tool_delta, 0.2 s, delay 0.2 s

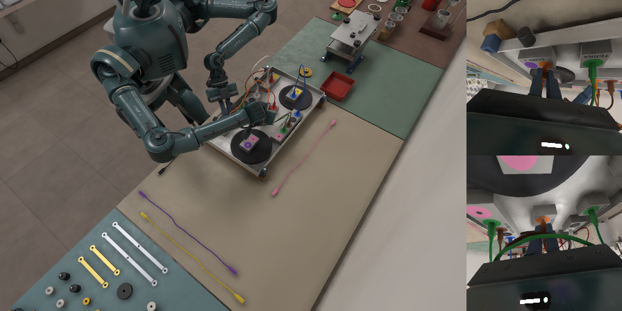R 116 837 688, 26 76 59, -92 1 39, 9. L -21 838 681, 24 76 -60, 93 0 38, 9. Base. Camera 924, 0 86 52, 100 0 0

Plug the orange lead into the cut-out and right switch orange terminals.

R511501512499501500491 L510500512500501500491 B500500500
